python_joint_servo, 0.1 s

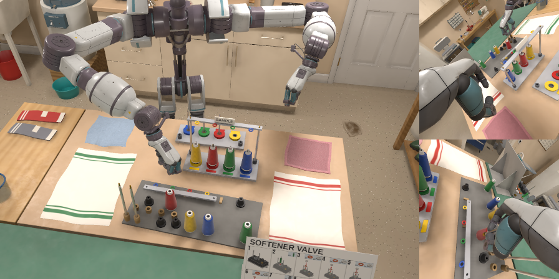R joints 116 39 -119 101 80 -42 27, 725 -100 180, -4 -13 -99, 77 62 -11, 0, tips 24 42 133, 28 67 135, 9 56 79. L joints 99 92 -78 116 105 -63 -17, 524 454 334, 0 0 -100, -77 64 0, 15, tips 24 -33 134, 26 -82 136, 8 -55 93. Torso joints 549. Base. Camera 1786 -71 1372, -71 9 -69, 12 99 1
right.servo_j([2.030, 0.683, -2.074, 1.757, 1.395, -0.741, 0.476])
right.gripper.move(0.000)
right.move_thumb(0.024, 0.042, 0.133)
right.move_index(0.028, 0.067, 0.135)
right.move_middle(0.009, 0.056, 0.079)
left.servo_j([1.725, 1.611, -1.362, 2.028, 1.829, -1.100, -0.302])
left.gripper.move(0.015)
left.move_thumb(0.024, -0.033, 0.134)
left.move_index(0.026, -0.082, 0.136)
left.move_middle(0.008, -0.055, 0.093)
torso.move(0.549)
base.move(0.000, 0.000, 0.000)

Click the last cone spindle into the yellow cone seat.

right.servo_j([2.093, 0.696, -2.068, 1.876, 1.373, -0.794, 0.586])
right.move_thumb(0.025, 0.047, 0.131)
right.move_index(0.029, 0.062, 0.132)
right.move_middle(0.009, 0.056, 0.078)
left.servo_j([1.726, 1.612, -1.361, 2.030, 1.828, -1.101, -0.302])
left.move_thumb(0.024, -0.033, 0.133)
left.move_index(0.025, -0.082, 0.135)
